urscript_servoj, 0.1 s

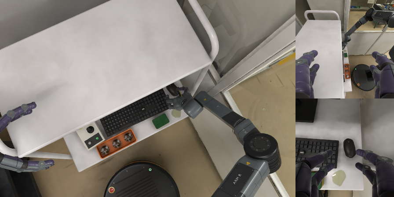R joints 58 74 -109 78 -105 13 -73, 550 -509 794, 47 -2 -89, 5 -100 4, 65, tips 22 -42 176, 22 42 176, -22 42 176, -22 -42 176. L joints 72 46 -42 94 -63 92 -131, 544 48 1481, -8 -75 -66, -100 9 2, 151, tips 22 88 176, 22 -88 176, -22 -88 176, -22 88 176. Torso joints 832. Camera 384 -226 2189, 16 -9 -98, -45 -89 1
servoj([1.0131, 1.2864, -1.8969, 1.3631, -1.8349, 0.2233, -1.2741]) # right
rq_move(146) # right
set_thumb([0.022, -0.042, 0.176]) # right
set_index([0.022, 0.042, 0.176]) # right
set_middle([-0.022, 0.042, 0.176]) # right
set_ring([-0.022, -0.042, 0.176]) # right
servoj([1.2568, 0.7971, -0.7352, 1.6465, -1.1008, 1.6063, -2.2946]) # left
rq_move(0) # left
set_thumb([0.022, 0.088, 0.176]) # left
set_index([0.022, -0.088, 0.176]) # left
set_middle([-0.022, -0.088, 0.176]) # left
set_ring([-0.022, 0.088, 0.176]) # left
set_torso([0.832])

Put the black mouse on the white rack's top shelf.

servoj([0.8928, 1.2311, -1.8040, 1.2439, -1.4947, 0.1876, -1.6700]) # right
rq_move(145) # right
servoj([1.2554, 0.7982, -0.7344, 1.6487, -1.0999, 1.6058, -2.2945]) # left
